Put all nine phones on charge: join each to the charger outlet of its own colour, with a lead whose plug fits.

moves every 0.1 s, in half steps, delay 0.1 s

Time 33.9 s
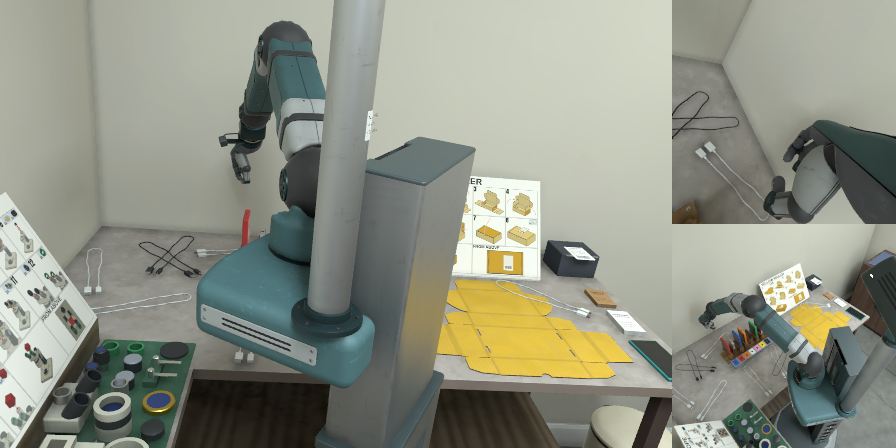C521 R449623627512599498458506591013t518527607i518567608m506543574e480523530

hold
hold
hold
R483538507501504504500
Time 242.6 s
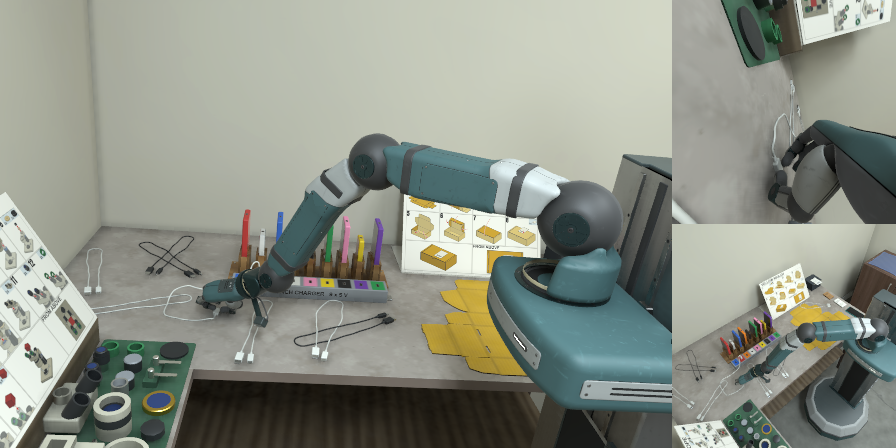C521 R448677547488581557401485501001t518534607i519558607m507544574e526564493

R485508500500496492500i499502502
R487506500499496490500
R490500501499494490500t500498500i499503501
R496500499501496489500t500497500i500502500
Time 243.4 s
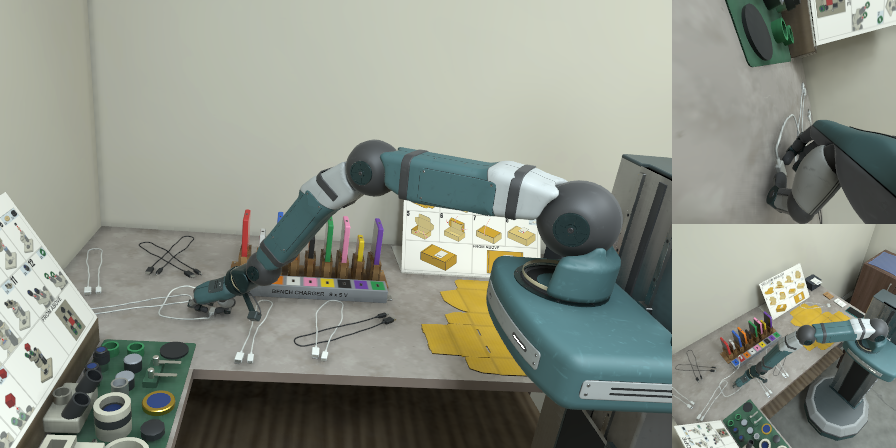C521 R445678547494583556400495495006t518532606i518562608m507544574e525566492

R500502500
hold
Rt500505500i501495500
hold
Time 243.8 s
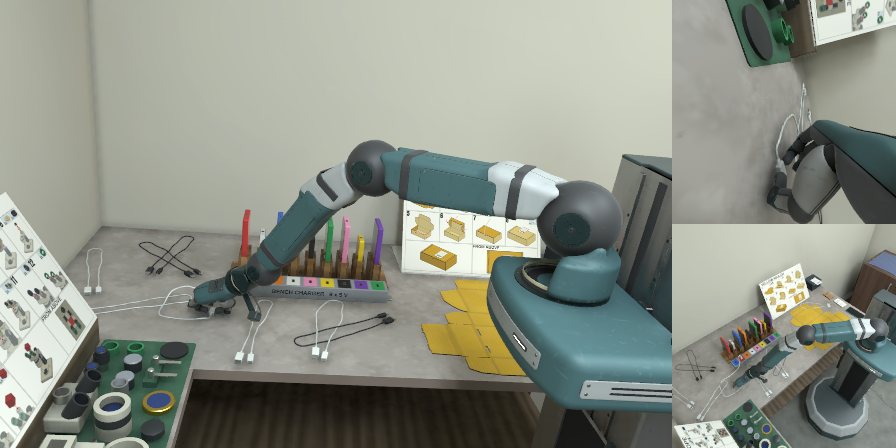C521 R445678547493583556400495495005t517532606i518562608m507544574e525567492

hold
Rt501499499i500499499
Rt501501498i500497498m500500498
Rt501503497i500496497m500500497
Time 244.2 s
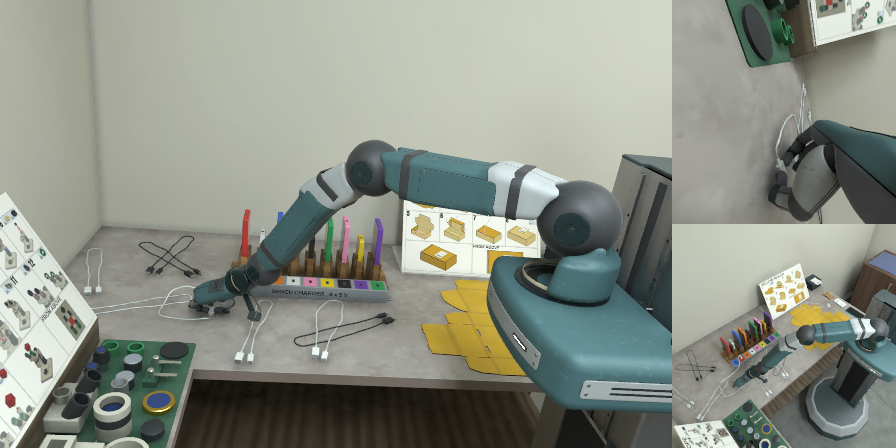C521 R445678547493583556400495495002t517534606i518559608m507544574e525567492

Rt501503498
Rt501503499i501497499m500500497
Rt500502500i500498500m500500497
Ri500499500m500500497
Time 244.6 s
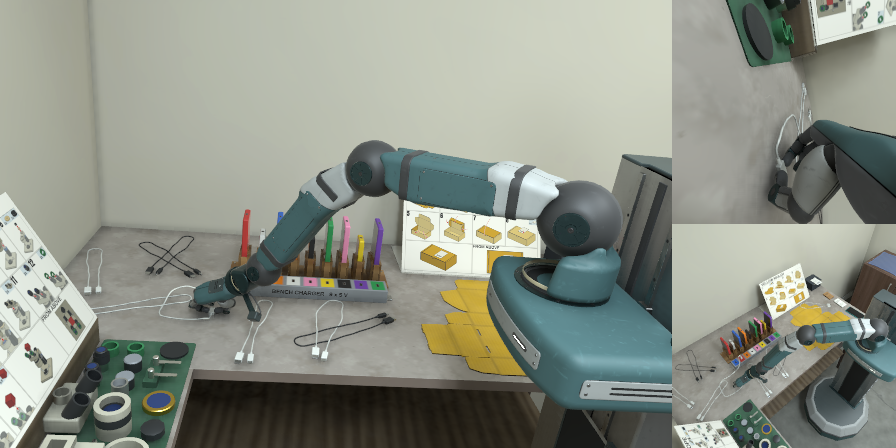C521 R445678547494583556400495495002t518534606i518558607m507544571e525567492

Rm500500497
hold
R500504500
R500504500506496500500
R502504499517488501500
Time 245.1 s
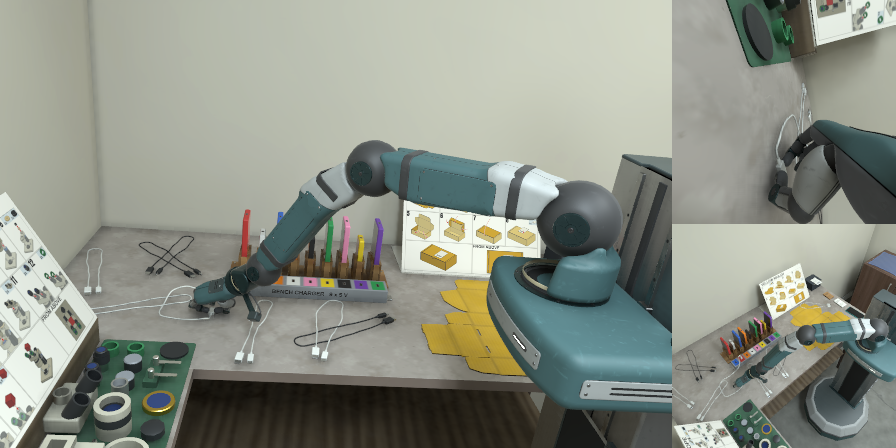C521 R445678547493583556400495495002t517534606i518559608m507544567e525567492

R502504499525484501500
R501504498528484502500i501497499
R501504498528484504500t501502499m500500499
R502504499531486506500t501503499i501496498m500500498
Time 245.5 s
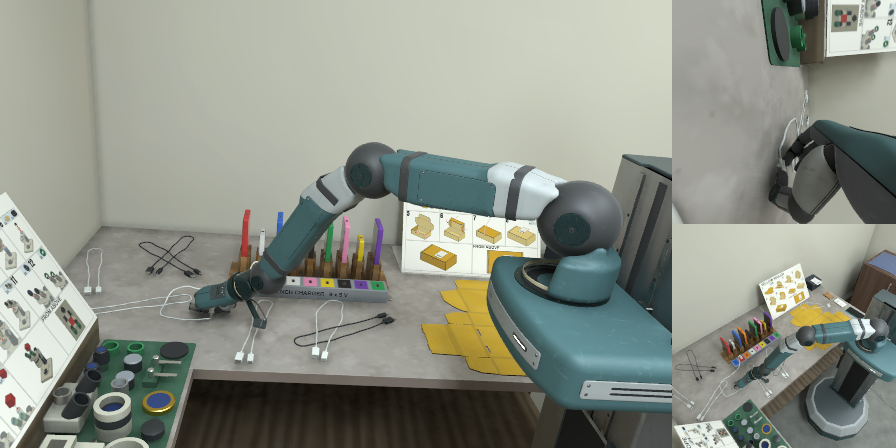C521 R445678547486572567401496484002t517534606i518559608m507544567e525568491

R502504499524490503500m500500497
R502504499511494501500
Rm500501498
hold
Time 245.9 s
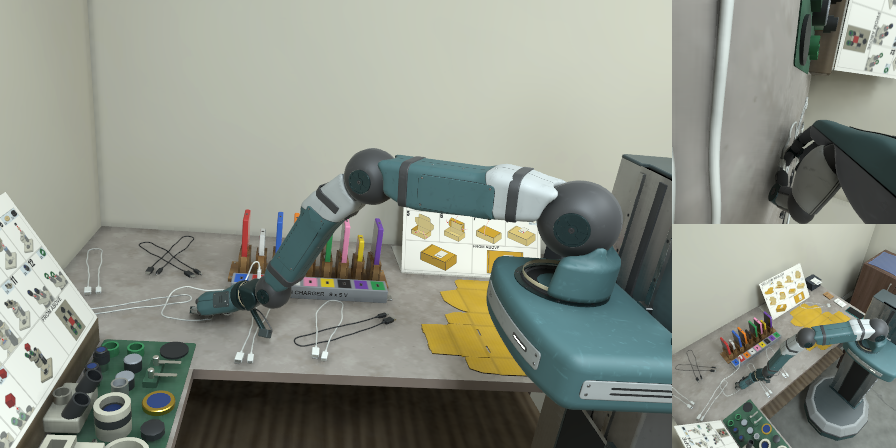C521 R445678547479561577403496476002t517535606i519559607m507544564e524570491

hold
Rt501508497i501491496m500500501
R500504500t503515492i503485491
Rt503520488i504481487
Rm500500499
Rt503521488i504480487
hold
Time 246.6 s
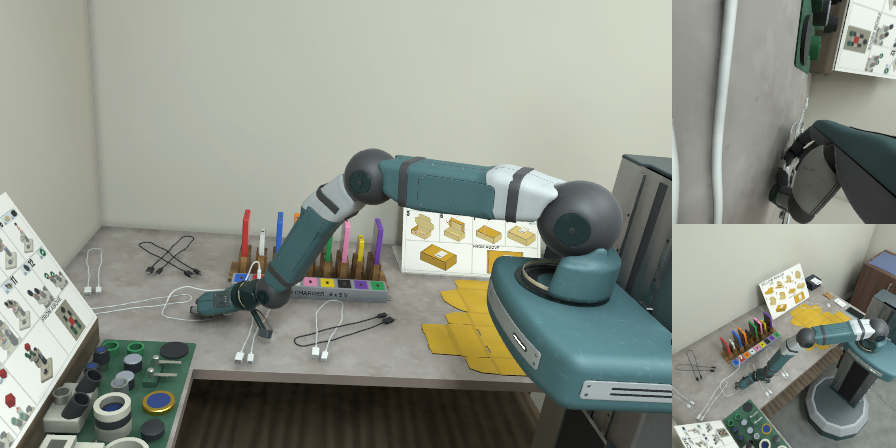C521 R445678547479560577403497476002t517535606i518559607m507545564e524570491

hold
R500496500
R500484500496502499500
R499466502487506498500t503519488i503481487m500500499
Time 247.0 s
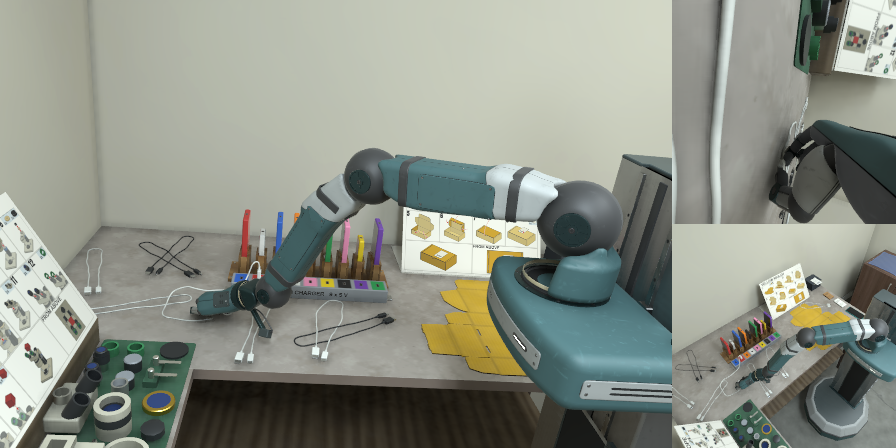C521 R445677547479561577403497476001t517535606i519559608m507545563e524570491

R501454502478510496500t503515491i502485490m500501498
R500456500476512497500t503511494i502489493
R500464500479512498500t502509495i501490494
R501470502480510497500
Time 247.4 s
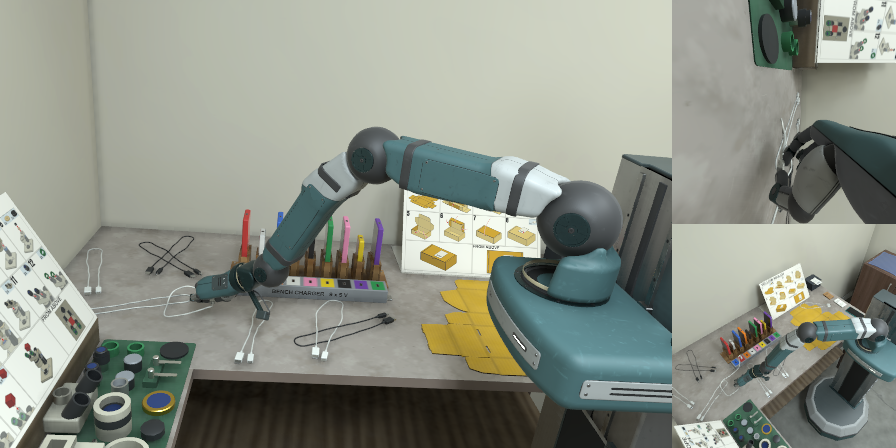C521 R445669547485571569402496483002t517535606i521558608m507546562e525559491

R499472502482510497500m500499501
R499482502
hold
hold
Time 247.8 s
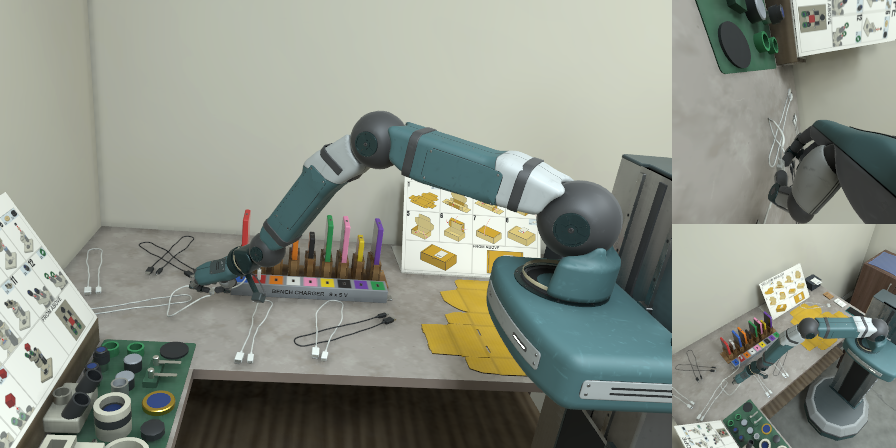C521 R445664547490579561401496490002t518535606i519558608m507545562e525554491

R500496500492506500500i501491495
R501490502484512501500
R499486502481514499500
R498488501481514499500
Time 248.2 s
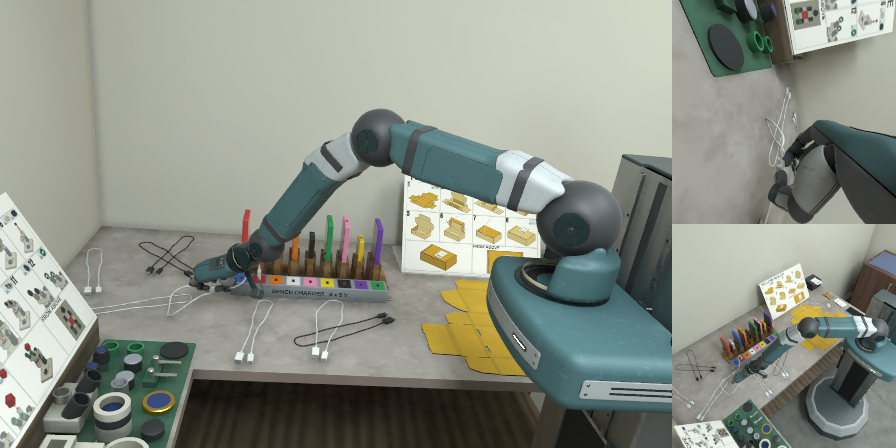C521 R445663547493582557400495495002t518534606i518558608m507545562e526552491

R500488500481514499500
R501488502482516501500
R499488502482516501500
R501488502482516501500
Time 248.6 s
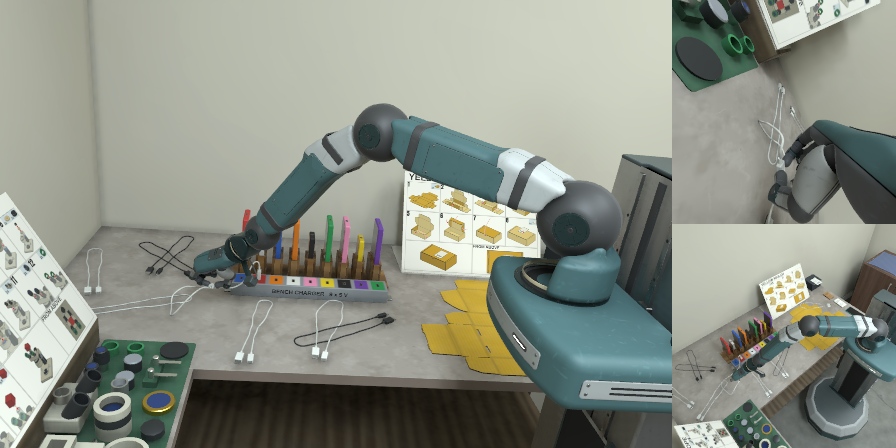C521 R445661547498589545400495507002t518534606i518558608m507545562e526550491

R500488500482518503500
R500488500483518505500
R499488502482518503500
R499488502484518503500
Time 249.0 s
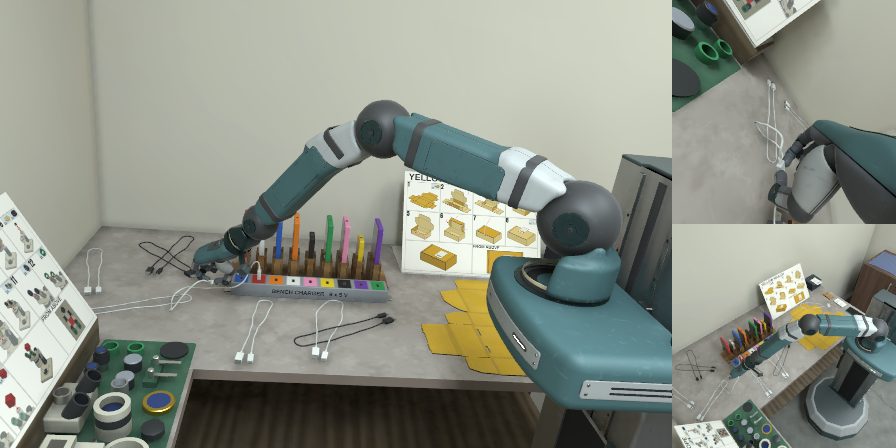C521 R445659547501595532402494521002t518534606i518558608m507545562e527549492

R501492502490512503500
hold
hold
hold
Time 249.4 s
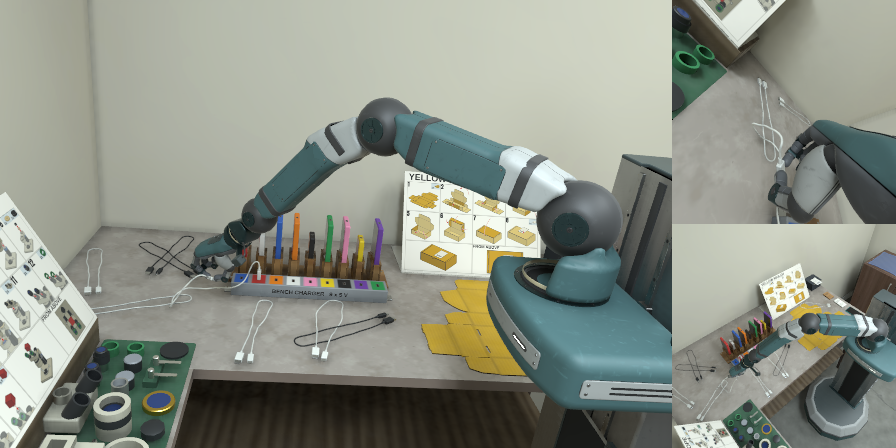C521 R445657547502597524405495530002t518534606i518558608m507545562e527548492

R500496500494508502500t501511494i502490494
R500490500487516504500
R501488502485518506500
R501488502485518506500t501512494
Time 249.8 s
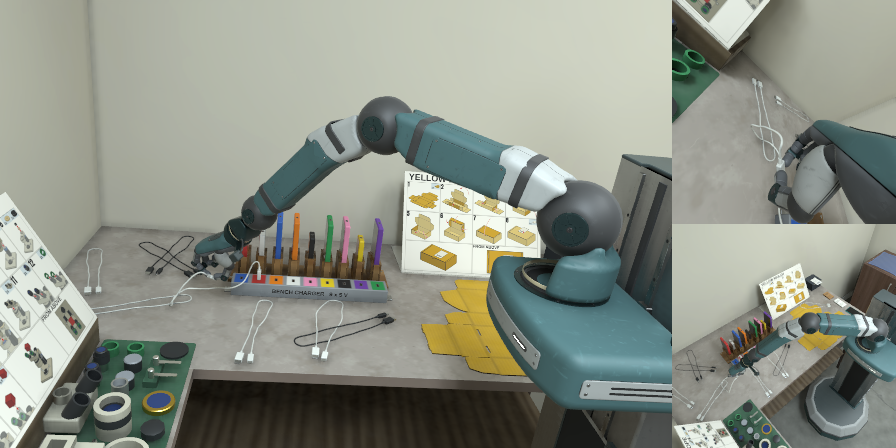C521 R445656547502598518407495537002t518534606i518558608m507545562e528548492

R501488502485520506500
R501488502486520508500
R502490501488520508500
R502490501488518508500
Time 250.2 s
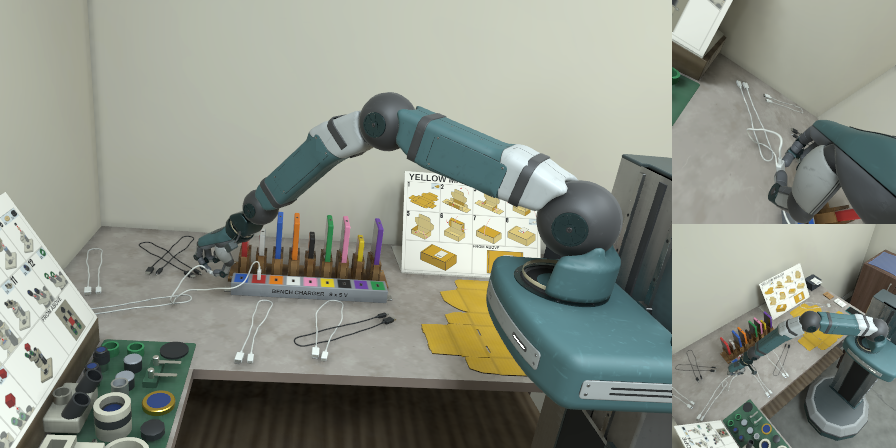C521 R445653547498600507414494551002t518534606i518558608m507545562e528546493

R500494500493512504500
hold
hold
hold
R502500499500500500500t501509496i502492496
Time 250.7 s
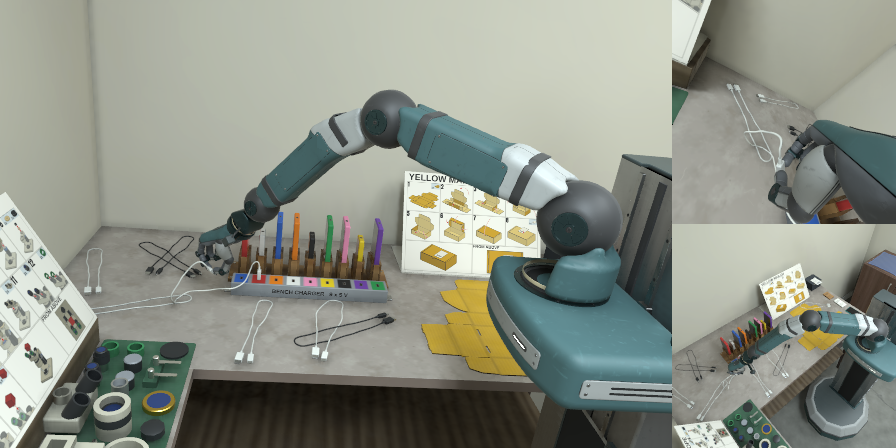C521 R445652547495600503418494557002t518534606i518558608m507545562e529545493

Rt500503499i500497499
Rt500499500i500501500
Rt500501499i500498499m499499512
Rt501505497i501495497m500499510
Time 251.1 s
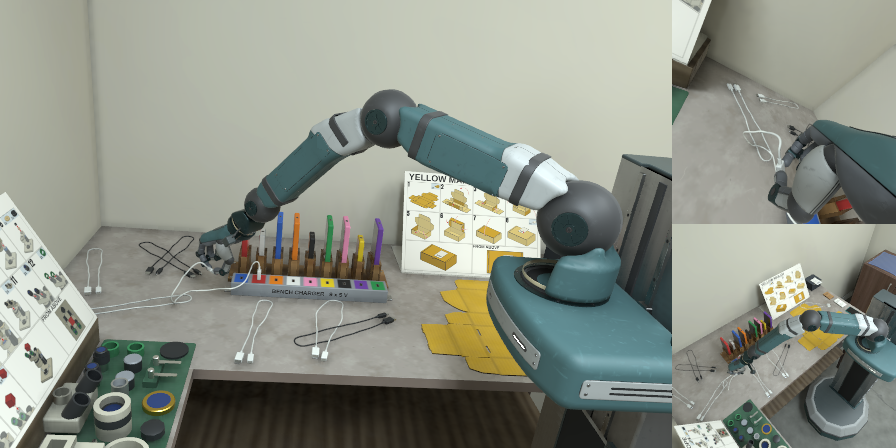C521 R445652547495600503418494557003t518534607i518559608m507545562e529545493

Rt501509496i502491496m500500505
Rt501510495i502491495m500500497
Rm500500497
Rm500500497
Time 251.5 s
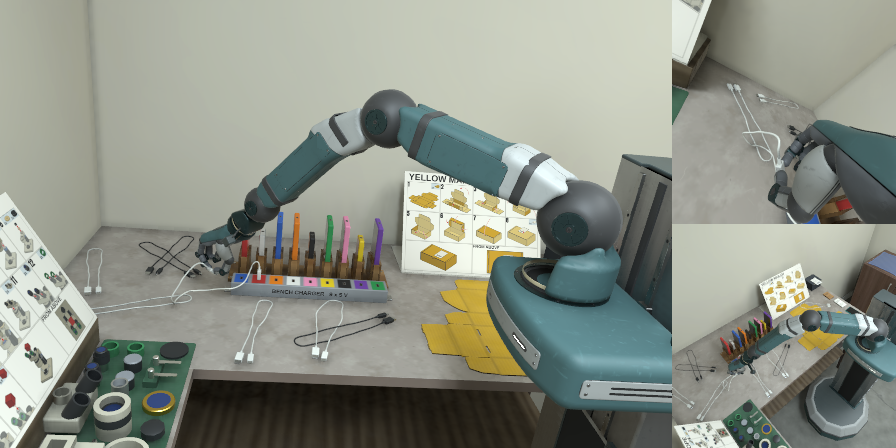C521 R445652547495600503418494557001t518534606i519558608m506544569e529545493

Rm500500497
hold
Rm500500497
hold
hold
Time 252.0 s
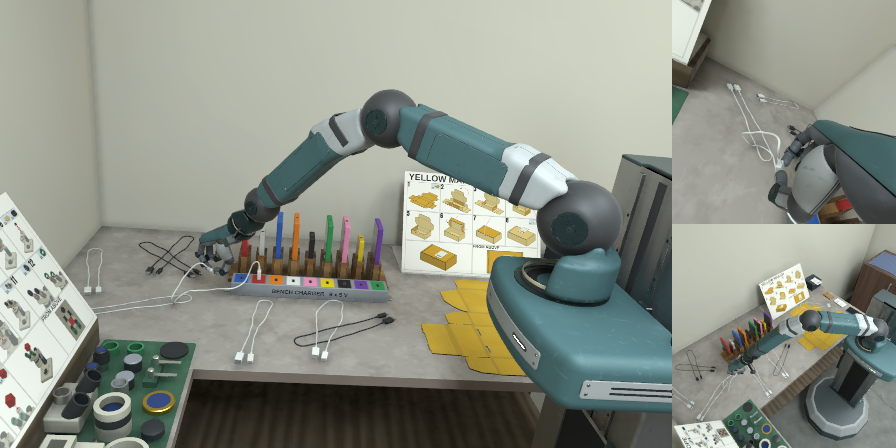C521 R445652547495600503418494557001t518534606i519558608m506544565e529545493

R498510499510488497500t501511495i501491495m500501498
R498522499520478496500i501490495
R499528498524474495500
R499528498523474493500
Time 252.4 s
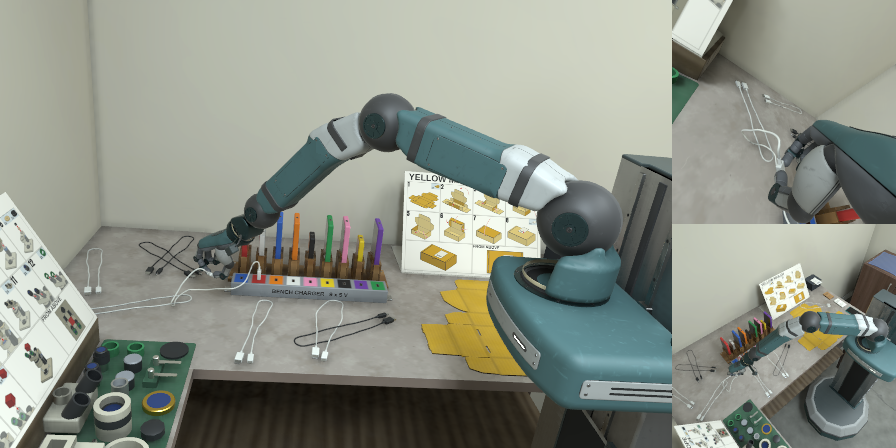C521 R445656547497599512412491547002t518534607i519558608m506545563e528546493

R499528498523474493500
R499526498524474495500
R501526496524476495500
R501528496523476493500
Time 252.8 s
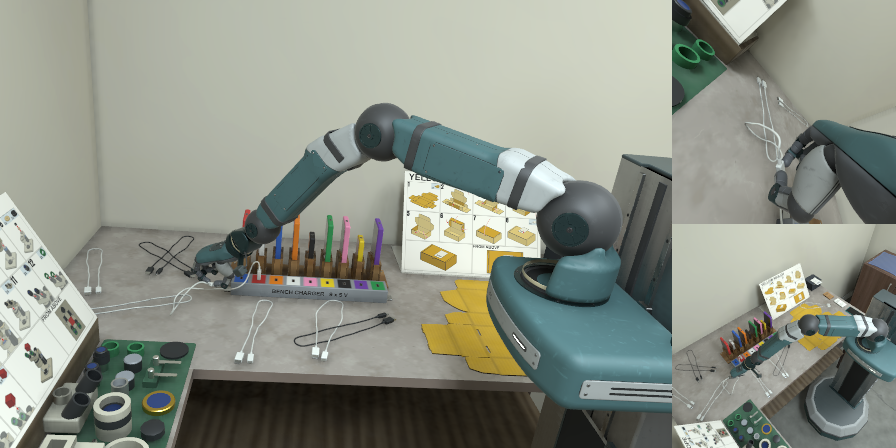C521 R445661547497596529405489528002t517534607i518558608m506545563e527551492

R499528498525476493500
R499528498526476495500
R499528498526476495500
R501528498527476492500
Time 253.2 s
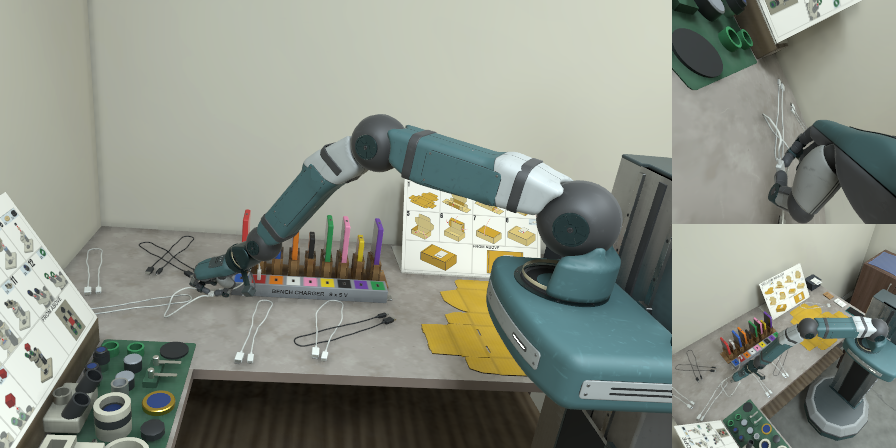C521 R445667547495589546401491508002t517534607i518558608m506545563e526555492

R501532498527478494500
R501538498526480496500
R501538498523484500500
R501532498517488501500t501508496i502492496
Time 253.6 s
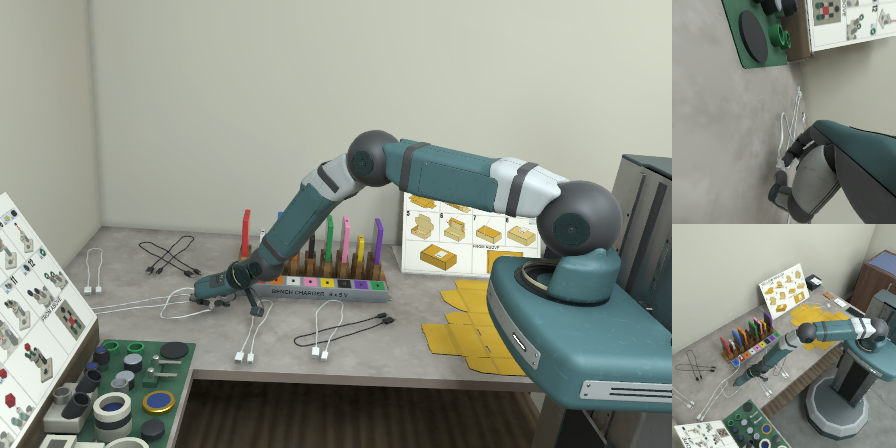C521 R445675547490578562401495490002t517534607i518558608m506545563e525562491

R499518498508494500500t500503499i500497499
Rt500499500i500501500
R500500500500500500500t500498500i499502500
Rt500498500
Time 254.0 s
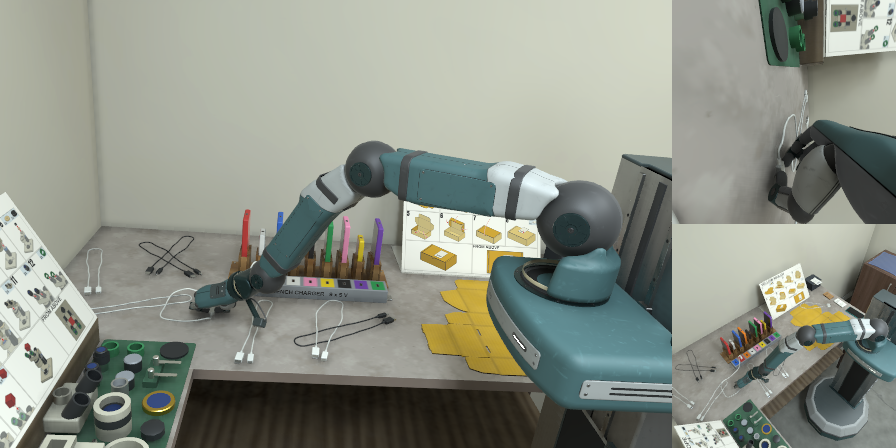C521 R445678547488575566401496486003t517534607i518559608m506545563e525567491

hold
R500500500502500501500
R502500499509496502500t500501500i500501500m500500502
R502500499515492502500m500499506
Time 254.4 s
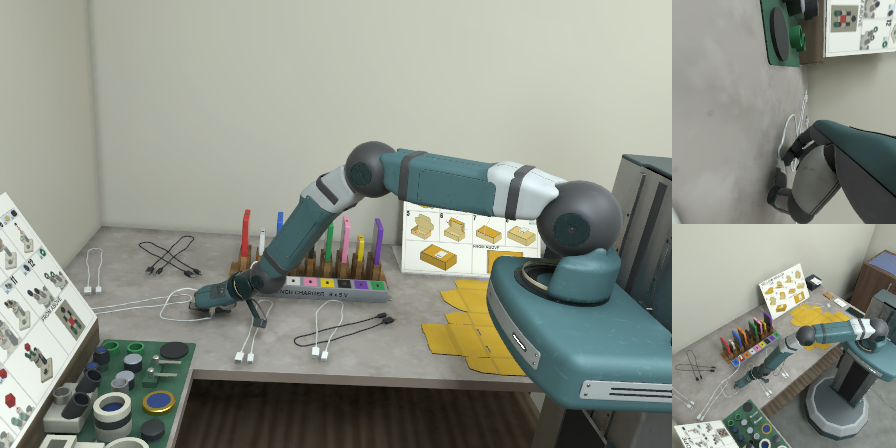C521 R445678547487573567401496485005t517532607i518560608m506545563e525567491

R499502498518490503500m500498507
R499502498518492503500m500499507
R502502499m500500505
R500504500
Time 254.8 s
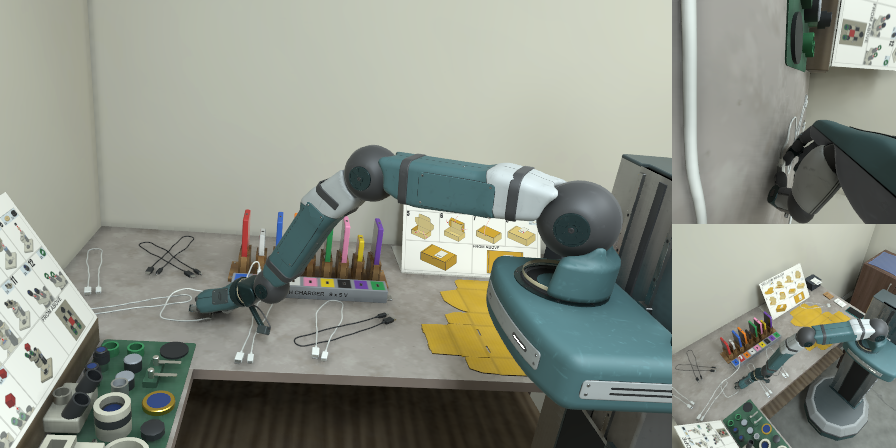C521 R445678547481565574402496479004t517533607i518561608m506543570e524569491

Rm500500502
Rt501500500
R500502500t501504500i501494500m500500502
hold
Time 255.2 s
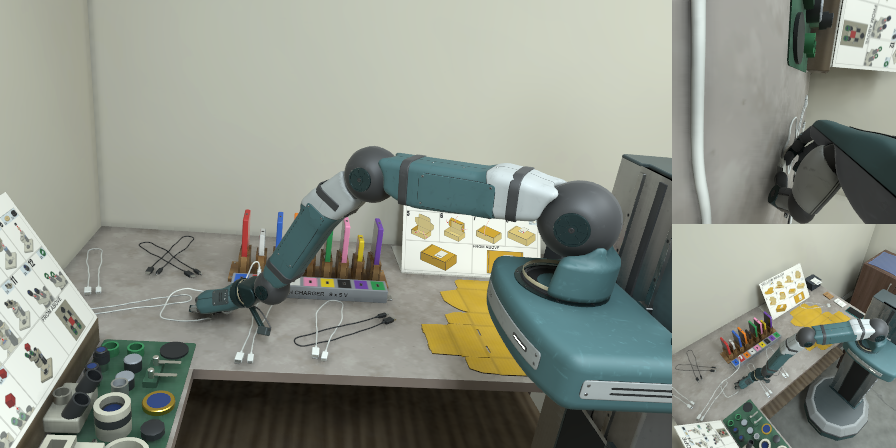C521 R445678547481564574402496478003t517533606i518561608m506543573e524569491

Ri500497499
Rt501506496i501493495m500500499
Rt502515491i503486490m500500497
Rt504520486i505481486
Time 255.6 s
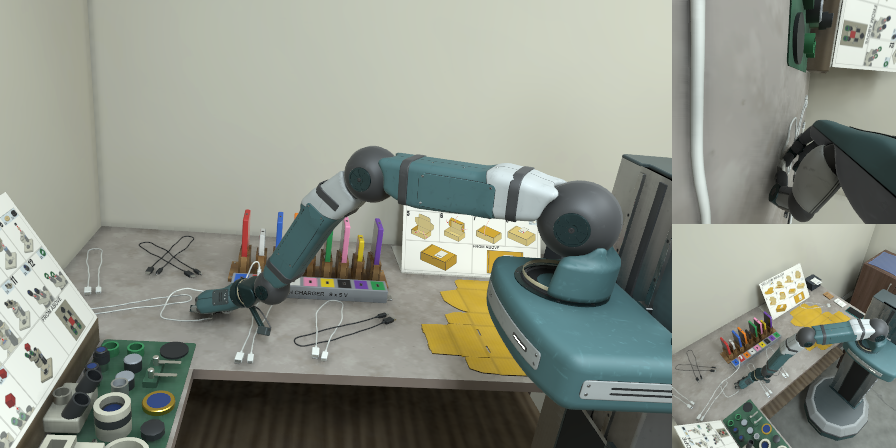C521 R445678547481564574402496478001t517535607i518559608m506543573e524569491

Rt503519488i504483488m500500497
Rt504520487i505481487m500500497
Rm500500497
Rm500500497
Rm500500497
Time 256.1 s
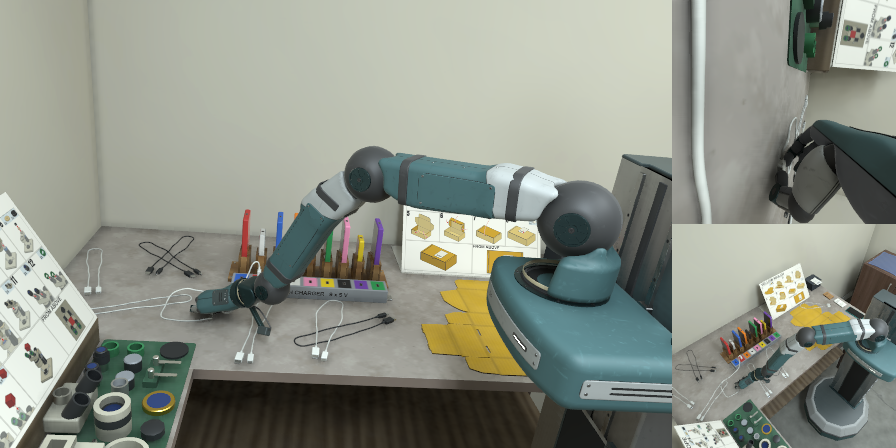C521 R445678547481564574402496479001t517535606i518559608m507543569e524569491

hold
Rm500500497
hold
R500500500
Rm500501498
R500498500t503519488i504482488
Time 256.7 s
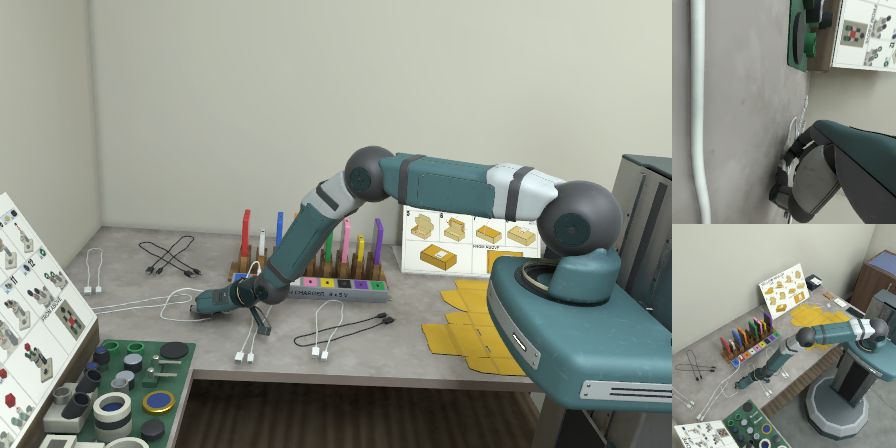C521 R445678547481565574402496478001t517535606i518559608m507543564e524569491

Rt502515490i503485490
R500498500t501512493i502488493m500501498
R500496500t501509495i501491495
Rm500501499
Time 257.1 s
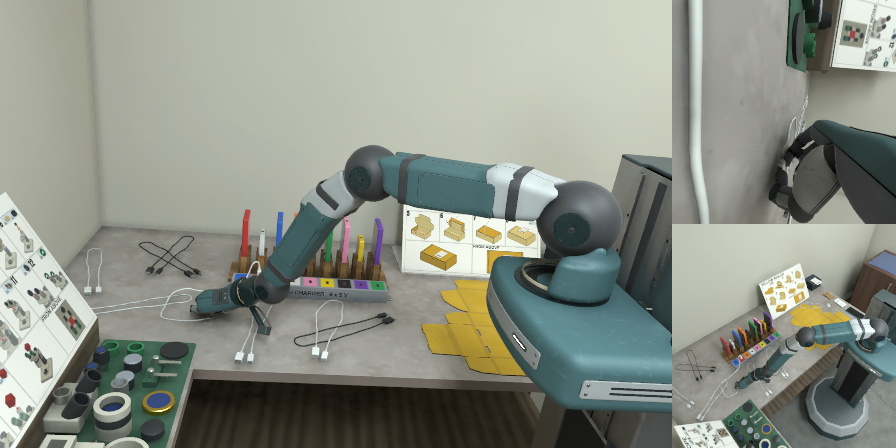C521 R445677547481565574402496479002t517535606i518559608m507545562e524569491

R500496500i502491495
hold
hold
hold
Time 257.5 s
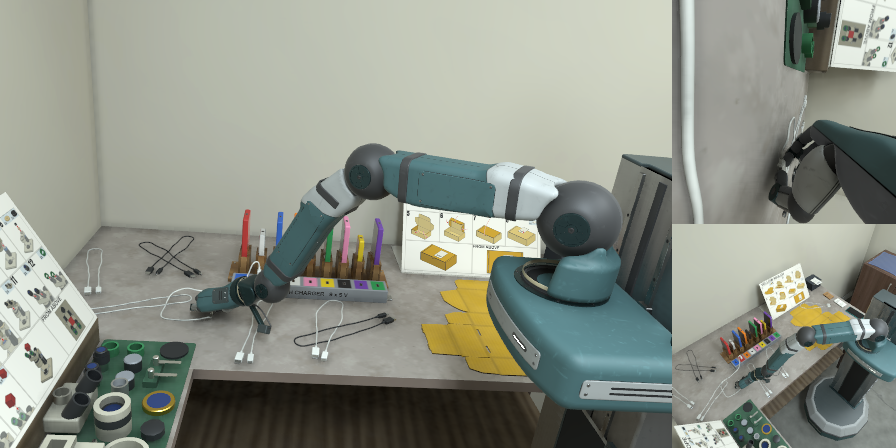C521 R445677547481565574402496479002t517535606i518559608m507545562e524568491

Rt501512493i502489493m500500501
Ri502488493
Rt502514492i503487492
hold
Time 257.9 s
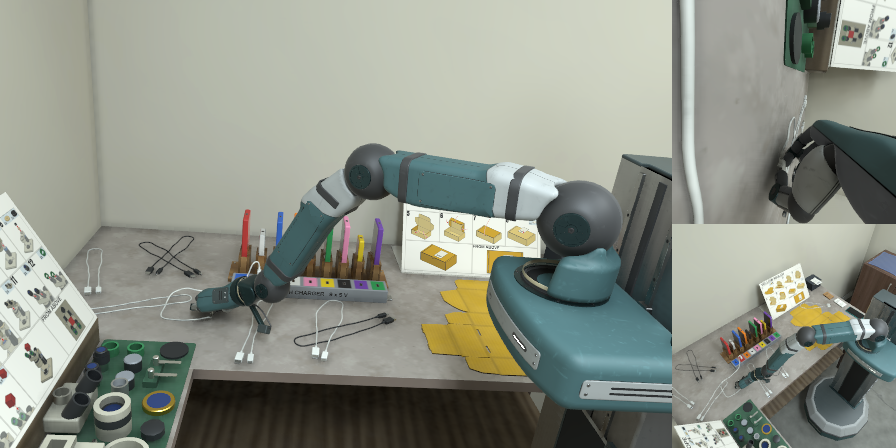C521 R445677547481565574402496479002t517535606i518559608m507545562e524568491

hold
R500504500t501511494i502489494
R500506500t501507496i502492496
Rt500503499i500497499
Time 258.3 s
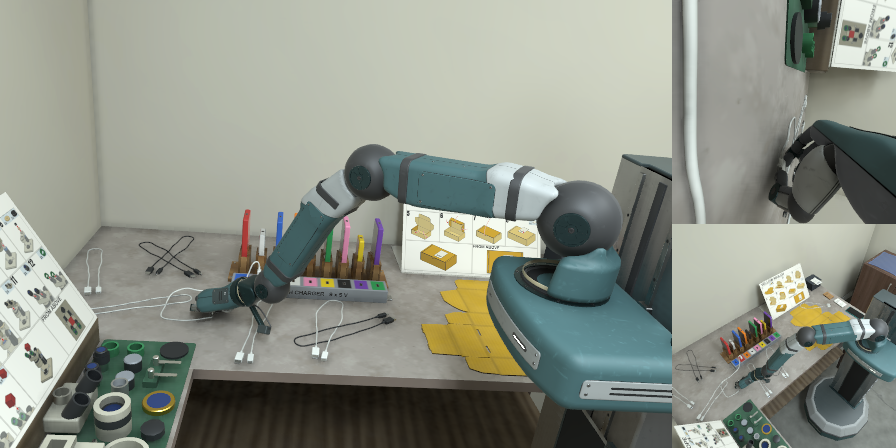C521 R445677547481565574402496479002t517535606i518559608m507545563e524568491

R500502500t500499500i500501500
Rt500498500i499502500
hold
hold
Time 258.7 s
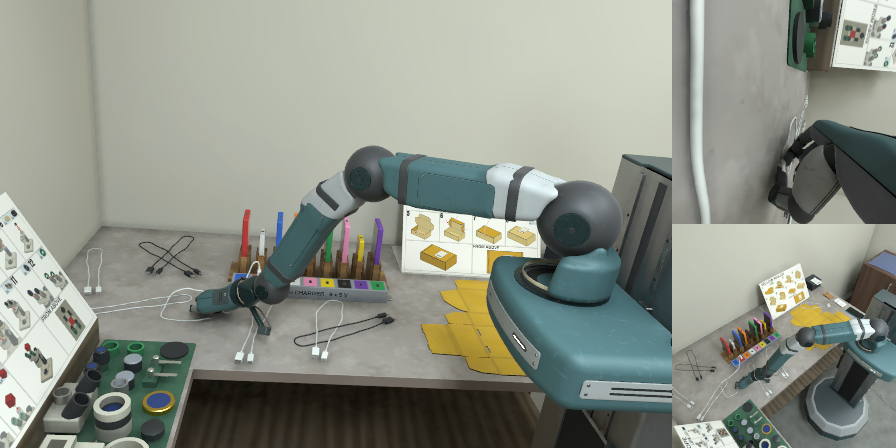C521 R445678547481565574402496479004t517533606i518560608m507545563e524569491

hold
R500502500
Rt501505500i501494500m500498512
hold
R500502500t501502500i500499499
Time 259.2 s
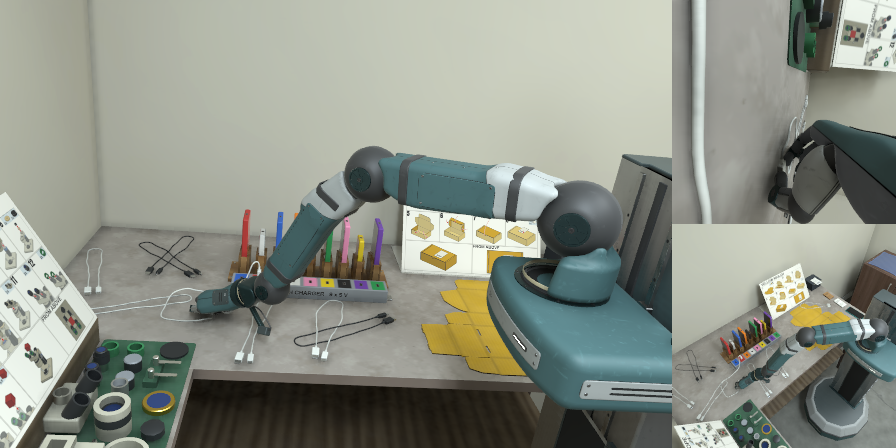C521 R445678547481564574402496479002t517534606i518559609m507544568e524569491

Rt501501499i501498498m500500503
R500504500t501504497i501496496m500500498
Rt501506497i501493496m500500497
Rm500500497
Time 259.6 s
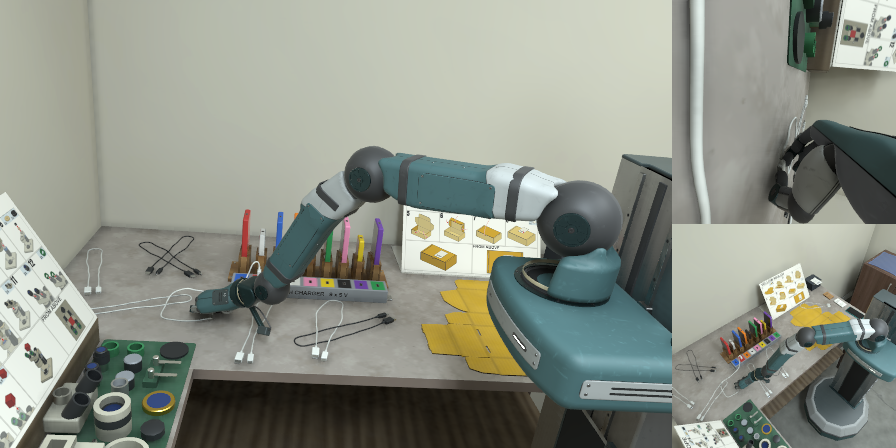C521 R445678547481565574402496479001t517535606i519559608m507543573e524569491

Rm500500497
Rm500500497
R500500500m500500497
R500498500
R500496500t501505498i501495498m500500497
Rt501503499i501496499m500500497
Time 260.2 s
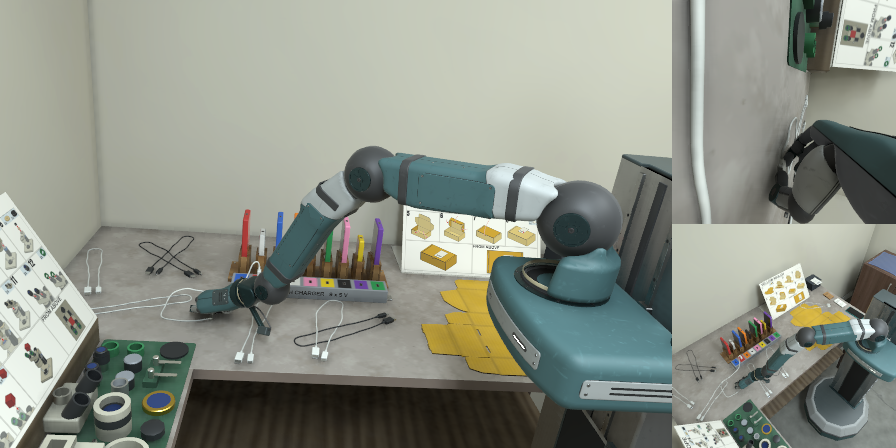C521 R445678547481565574402496479001t517535606i518559608m507543568e524569491

Rt501502499i501497499
Rm500501498
Rt500503498m500501500
Rt500505497i500495497m500501499
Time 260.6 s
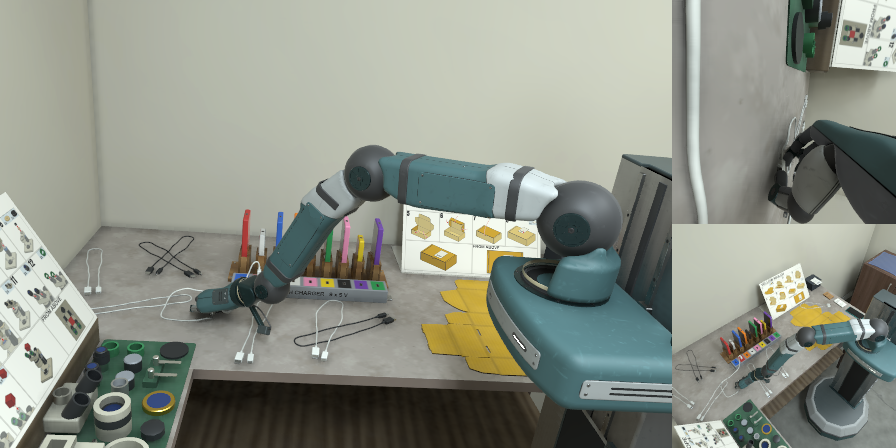C521 R445677547481565574402496479001t518534606i519558608m507544565e524569491

Rm500501499
R500498500t501506498m500501498
hold
hold
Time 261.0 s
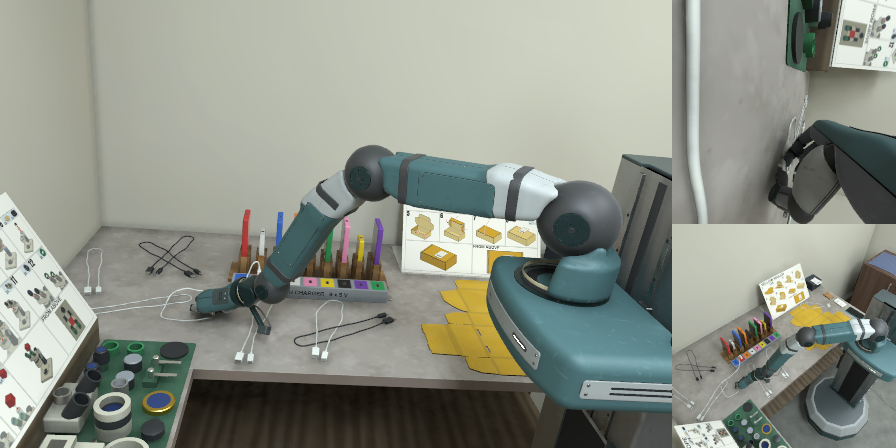C521 R445677547481565574402496479002t517534606i518558608m507545564e524569491

hold
R500502500491504498500t501508496i502492496
R500506500480510497500t501509495i502491495
R499504502474514495500
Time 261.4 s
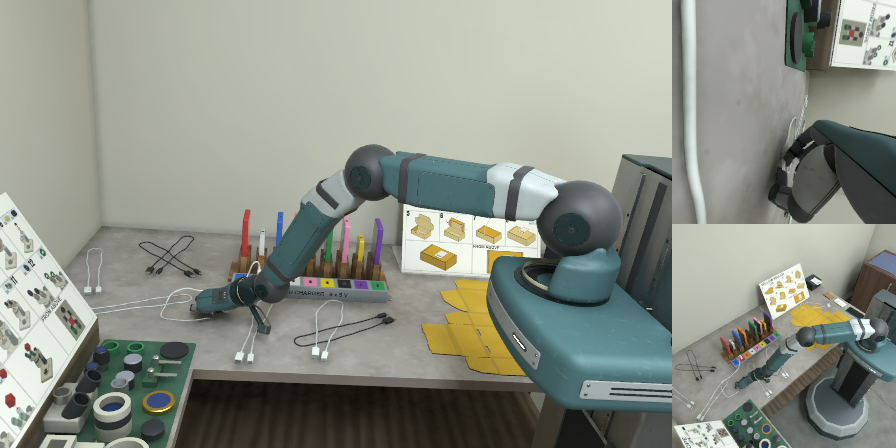C521 R445677547482567573402496480002t518535606i518559608m507545563e524568491

R499502502472516496500
R500504500482510497500
R500504500494504500500t502511494i502489494
Rt502513493i502487493
